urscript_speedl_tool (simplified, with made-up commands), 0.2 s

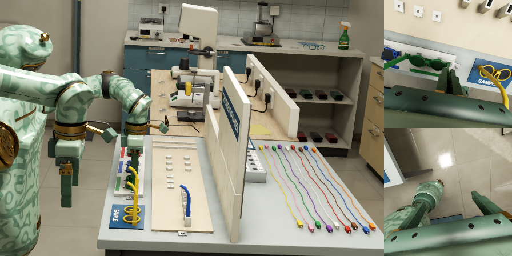R -226 523 1271, 0 100 0, 6 0 -100, 110. L -132 678 1838, 0 100 1, 5 1 -100, 7. Base. Camera 751, 2 28 96, 100 -6 0

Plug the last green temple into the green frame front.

right: speedl(in_tool([0.000, 0.000, 0.000, 0.00, 0.00, 0.00]), a=5)
right: rq_move(0)
left: speedl(in_tool([0.002, 0.001, 0.007, 0.00, 0.00, 0.00]), a=5)
left: rq_move(255)
set_base([0.000, 0.000, 0.00])
